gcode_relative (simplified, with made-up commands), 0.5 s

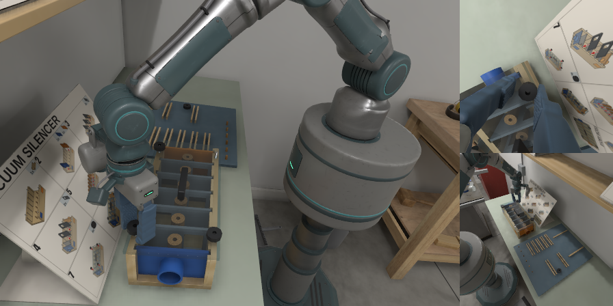R 534 431 128, 0 0 -100, 83 -56 0, 38. Base. Camera 353 820 621, 2 -81 -58, -98 -12 14

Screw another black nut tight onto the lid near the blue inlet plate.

G91 G1 X5.5 Y5.8 Z-0.3 A0.0 B0.0 C25.7 S37.7
